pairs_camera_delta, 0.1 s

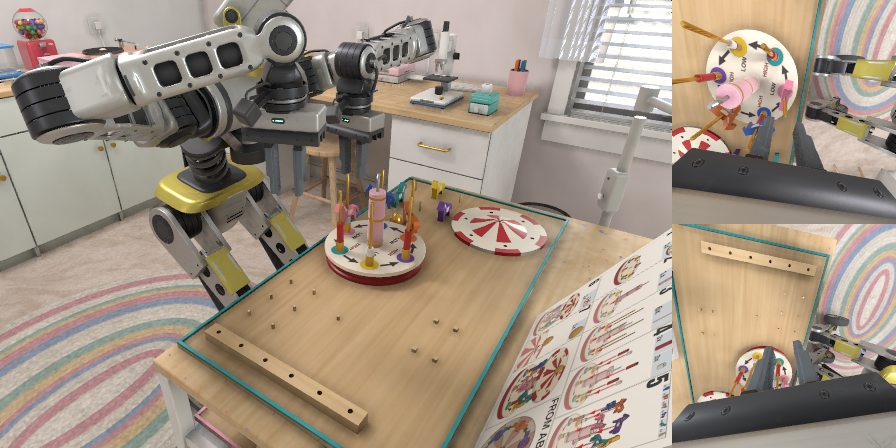R -73 -58 678, -1 87 50, -98 -11 18, 26. L 35 -109 906, 0 87 49, -75 -32 58, 27. Base. Camera 527, 0 -87 -50

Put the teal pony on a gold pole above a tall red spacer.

R: position x=+0 y=+0 z=+0 | L: position x=+28 y=-20 z=+33 rotation rx=+0.5 ry=-1.3 rz=-0.7 grip=+7 | base forward=+0 left=+0 turn_left=+0.0
